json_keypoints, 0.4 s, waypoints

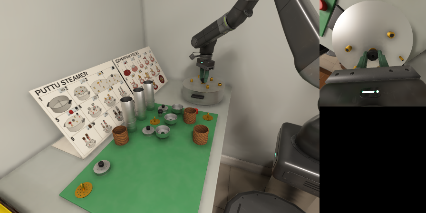R 592 -279 115, 0 0 -100, 85 -53 0, 30. Base. Camera 254 604 468, 53 -68 -50, -80 -59 -4
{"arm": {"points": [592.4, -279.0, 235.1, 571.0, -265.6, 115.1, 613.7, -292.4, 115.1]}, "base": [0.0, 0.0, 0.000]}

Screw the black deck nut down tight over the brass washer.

{"arm": {"points": [591.2, -278.8, 234.0, 590.0, -268.7, 114.0, 592.2, -288.6, 114.0]}, "base": [0.0, -0.2, -0.001]}
